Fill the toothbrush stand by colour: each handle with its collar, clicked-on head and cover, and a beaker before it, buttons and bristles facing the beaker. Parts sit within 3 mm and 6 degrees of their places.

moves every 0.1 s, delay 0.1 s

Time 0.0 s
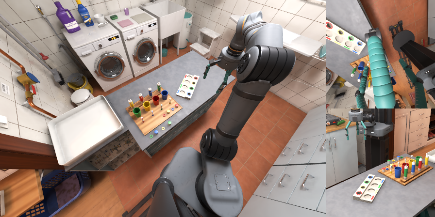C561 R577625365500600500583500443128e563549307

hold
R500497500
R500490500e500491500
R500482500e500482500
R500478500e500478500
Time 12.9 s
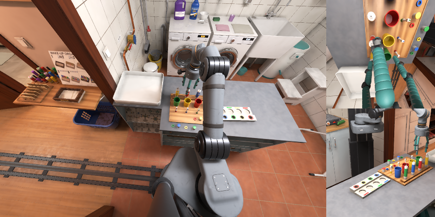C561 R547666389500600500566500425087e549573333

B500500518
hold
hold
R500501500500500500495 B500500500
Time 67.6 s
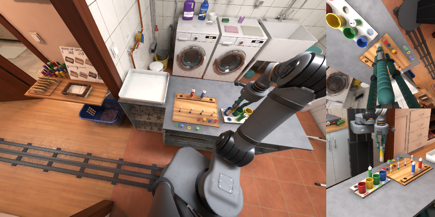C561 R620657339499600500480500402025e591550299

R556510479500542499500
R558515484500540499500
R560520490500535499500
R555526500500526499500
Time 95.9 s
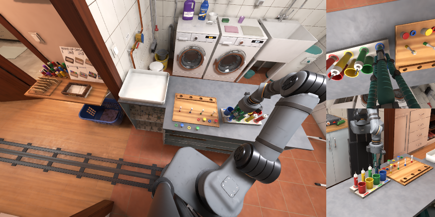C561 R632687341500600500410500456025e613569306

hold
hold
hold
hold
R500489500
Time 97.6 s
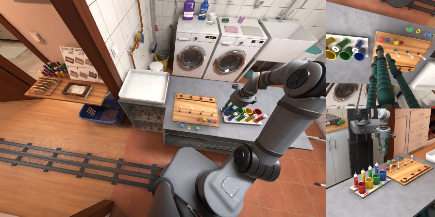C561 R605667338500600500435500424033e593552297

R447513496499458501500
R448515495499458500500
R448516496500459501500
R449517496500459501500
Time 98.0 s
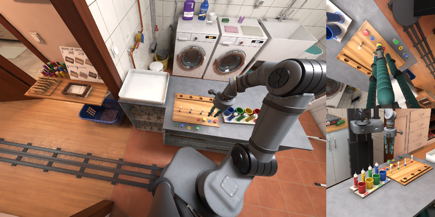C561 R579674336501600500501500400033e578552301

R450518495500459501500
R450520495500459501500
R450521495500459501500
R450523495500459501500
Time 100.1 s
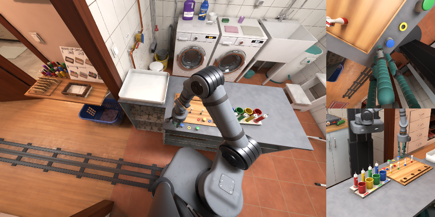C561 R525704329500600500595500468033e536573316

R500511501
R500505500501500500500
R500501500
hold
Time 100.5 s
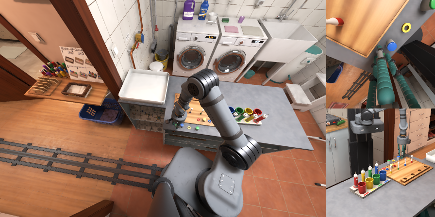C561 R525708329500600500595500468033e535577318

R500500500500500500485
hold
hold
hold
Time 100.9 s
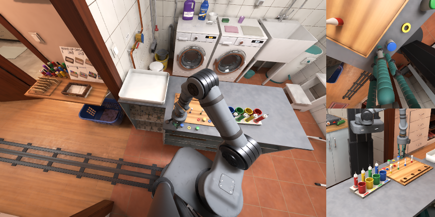C561 R525708329500600500595500468029e535577318

hold
hold
hold
hold
R503487501
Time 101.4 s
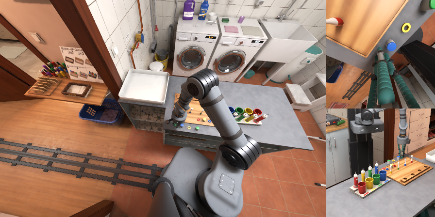C561 R525708329500600500595500468021e535577318

R509474501
R524464501
R539461501
R550462502
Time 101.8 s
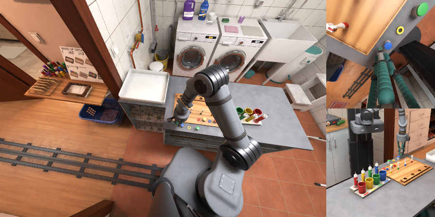C561 R530699330500600501595501468021e541568314

R555466502
R558471502
R560475502
R561477503
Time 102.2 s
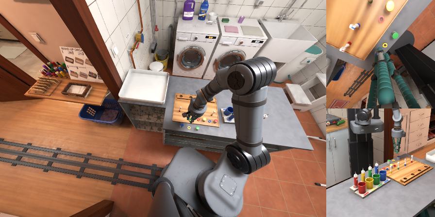C561 R552684331499600501595501468021e562556306

R563479503
R563482503
R563484503
R564486503
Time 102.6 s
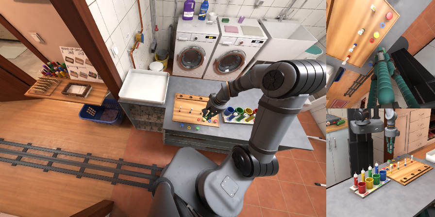C561 R578674333499600500595501468021e581552298

R564487504
R564489504
R564491504
R564493505
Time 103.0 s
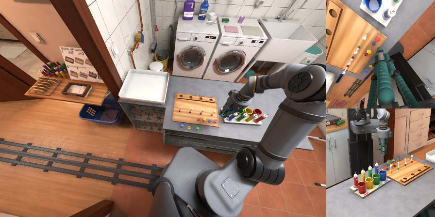C561 R606669335499600500595501468021e596552294

R563495506
R559497506
R552499505
R543501505
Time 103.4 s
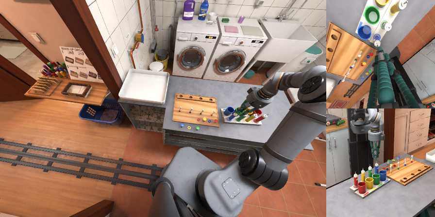C561 R635666337499600500595501468021e613560295

R534502505
R524503505
R516503504
R507502502
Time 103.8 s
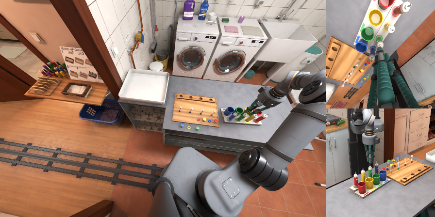C561 R648667339499600500595501468021e618565296

hold
R500500500
hold
hold
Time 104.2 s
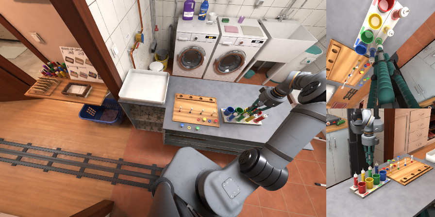C561 R650667339500600500595500468021e619566296

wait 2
R500501501
R500503502
R500504501
R500505501
R500505500
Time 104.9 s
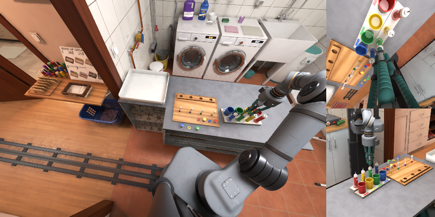C561 R650669340500600500595500468021e620566297

R500505500
R500505500
R500505500
R500505500
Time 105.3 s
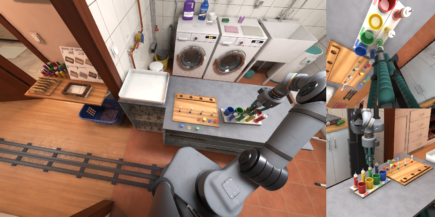C561 R650671340500600500595500468021e620567298

R500505500
R500505500
R500504500
R500504500
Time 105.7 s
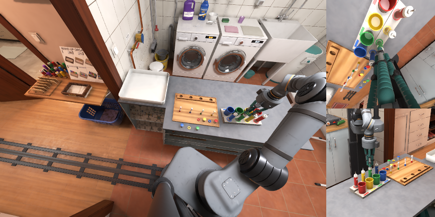C561 R650673340500600500595500468021e621568298

R500505500
R500505500
R500505500
R500505500
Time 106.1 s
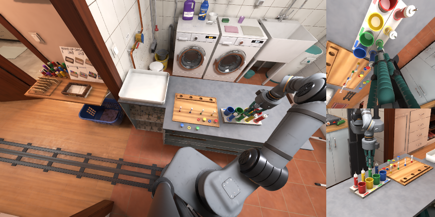C561 R650675340500600500595500468021e621570299

R500504500
R500502500
R500500500
hold
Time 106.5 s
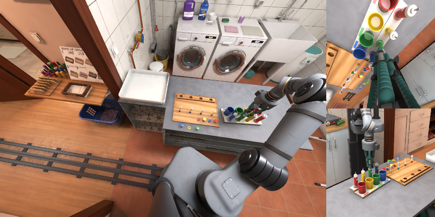C561 R650676340500600500595500468021e621570299

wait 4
R500500500500500500510
R500500500500500500508
hold
hold
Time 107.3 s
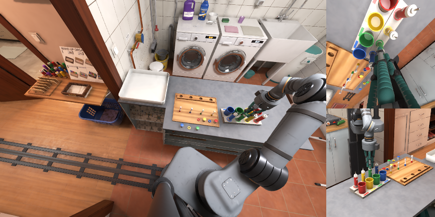C561 R650676340500600500595500468026e621570299

hold
hold
R500489500
R499478500
R492474499
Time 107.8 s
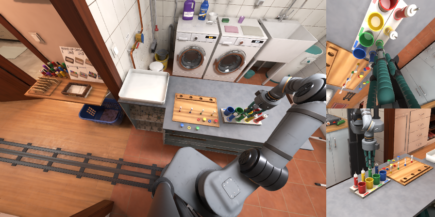C561 R650675340500600500595500468030e621569298

R482476497
R463484495500502500500
R447494493499504500500
R438504492499505500500
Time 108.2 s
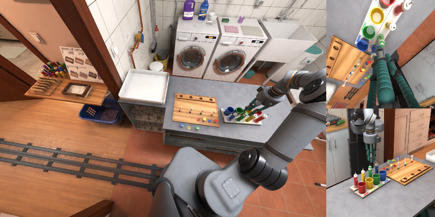C561 R642665339500600501594500466030e614561295

R436512492499506500500
R438518492500508501500
R439521492500508501503
R440523491499508501500
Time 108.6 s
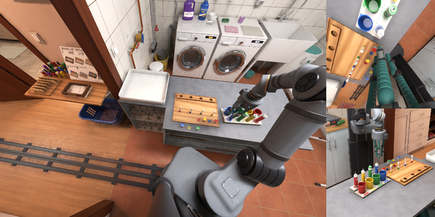C561 R615669335501600501591500458030e600554295

R440525491499508501500
R442527492500508501500
R443528492500508501500
R443529491500508501500
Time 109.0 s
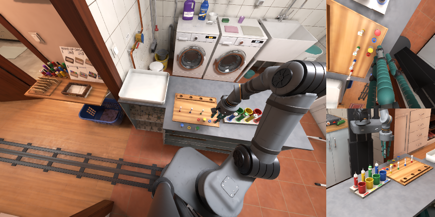C561 R589680331501600500585499448033e587554302

R444530491500507501500e461518521
R449528492500506501500
R455526493500504501500
R463522494
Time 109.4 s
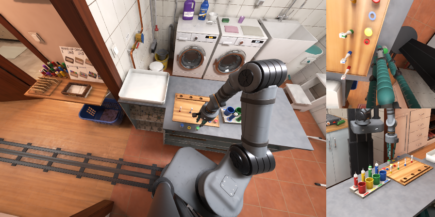C561 R566693327500600500579500439033e569562312

R471518496500501500500
R480513497
R487508499
R493503500
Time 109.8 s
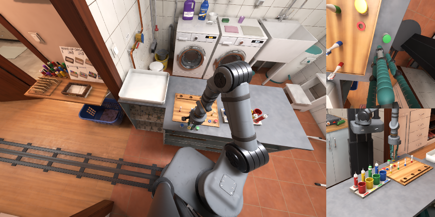C561 R553702324501600499578499437033e556569318

Re510504479
Re512503480
Re512503481
Re511503481
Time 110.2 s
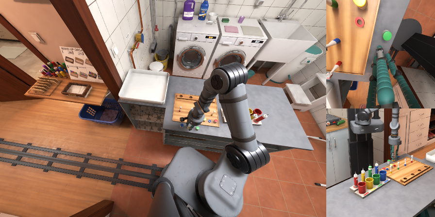C561 R551702324500600500578500437033e554570317

hold
hold
hold
hold
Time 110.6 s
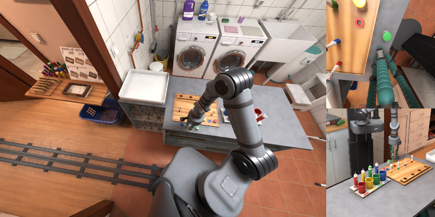C560 R551702324500600500578500437033e557570313

hold
R499505500
R498510501
R498514502
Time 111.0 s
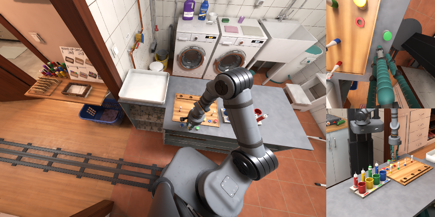C560 R551703324500600500578500437033e557571313

R499514501
R500509500
hold
hold
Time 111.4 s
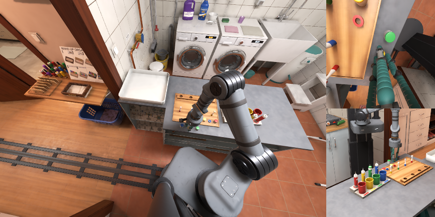C561 R550708324500600499578499437033e555576316

R500499500500500500485
hold
hold
hold
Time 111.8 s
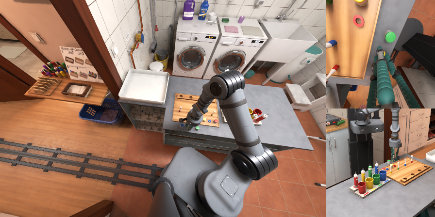C561 R550708325500600500578500437023e555576316

hold
hold
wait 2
R503490500e510494486
R509478500
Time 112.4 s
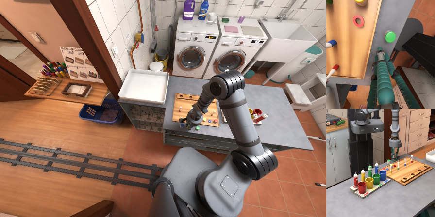C561 R550708325500600500578500437021e555576316

R521467500
R533463501500499500500
R543463503500498500500
R550464503499497500500
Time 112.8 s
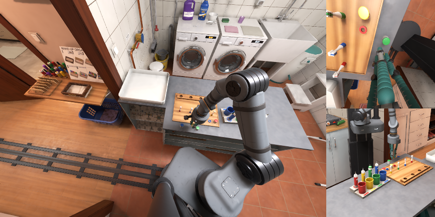C561 R561693325500600501579500439021e570562304

R554467503499496500500
R555470504500495499500
R557474505500495499500
R559477505499496499500
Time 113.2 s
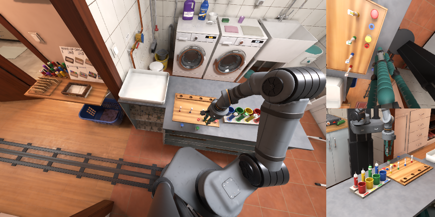C561 R580681327499600501582501443021e583555297

R560480505499496499500
R561483506500495499500
R562485506500495499500
R562487506500495499500
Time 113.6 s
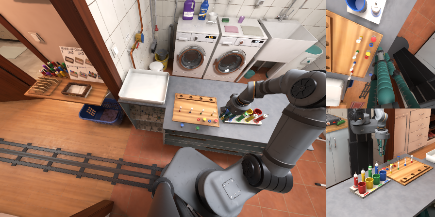C561 R606672330499600500586501449021e598554290

R562490506500495499500
R562493507500496499500
R562495507501496499500
R561496507501496499500
